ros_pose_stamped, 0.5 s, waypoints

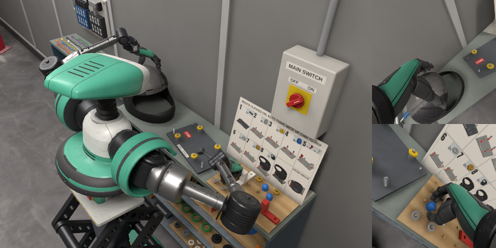R 460 -186 27, 0 0 -100, 99 15 0, 35, tips 15 21 124, 24 72 125, 6 72 125, -10 40 66, -21 39 60. L 464 379 311, -1 1 -100, -99 16 1, 96, tips 15 12 123, 21 -106 124, 4 -106 125, -13 -107 122, -28 -104 102. Base. Camera -300 -809 1095, 50 60 -62, 76 -65 0
right_pose: {position: {x: 0.4602, y: -0.1861, z: 0.0269}, orientation: {x: -0.653, y: -0.757, z: -0.001, w: 0.000}}
right_gripper: {position: 0.0354}
right_thumb: {thumb_x: 0.0147, thumb_y: 0.0215, thumb_z: 0.1242}
right_index: {index_x: 0.0238, index_y: 0.0722, index_z: 0.1254}
right_middle: {middle_x: 0.0060, middle_y: 0.0716, middle_z: 0.1253}
right_ring: {ring_x: -0.0100, ring_y: 0.0404, ring_z: 0.0664}
right_little: {little_x: -0.0213, little_y: 0.0393, little_z: 0.0598}
left_pose: {position: {x: 0.4643, y: 0.3788, z: 0.3107}, orientation: {x: 0.647, y: -0.762, z: -0.005, w: 0.001}}
left_gripper: {position: 0.0960}
left_thumb: {thumb_x: 0.0151, thumb_y: 0.0120, thumb_z: 0.1231}
left_index: {index_x: 0.0211, index_y: -0.1057, index_z: 0.1242}
left_middle: {middle_x: 0.0040, middle_y: -0.1062, middle_z: 0.1253}
left_ring: {ring_x: -0.0125, ring_y: -0.1069, ring_z: 0.1216}
left_little: {little_x: -0.0281, little_y: -0.1044, little_z: 0.1022}
base: {forward: 0.0000, left: 0.0000, turn_left: 0.000}

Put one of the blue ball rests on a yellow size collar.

right_pose: {position: {x: 0.4604, y: -0.1863, z: 0.0256}, orientation: {x: -0.653, y: -0.757, z: -0.001, w: 0.000}}
right_gripper: {position: 0.0252}
right_thumb: {thumb_x: 0.0148, thumb_y: 0.0265, thumb_z: 0.1242}
right_index: {index_x: 0.0238, index_y: 0.0672, index_z: 0.1254}
right_middle: {middle_x: 0.0060, middle_y: 0.0666, middle_z: 0.1253}
right_ring: {ring_x: -0.0105, ring_y: 0.0399, ring_z: 0.0657}
right_little: {little_x: -0.0210, little_y: 0.0392, little_z: 0.0598}
left_pose: {position: {x: 0.4642, y: 0.3788, z: 0.3109}, orientation: {x: 0.647, y: -0.762, z: -0.005, w: 0.001}}
base: {forward: -0.0001, left: 0.0000, turn_left: 0.000}
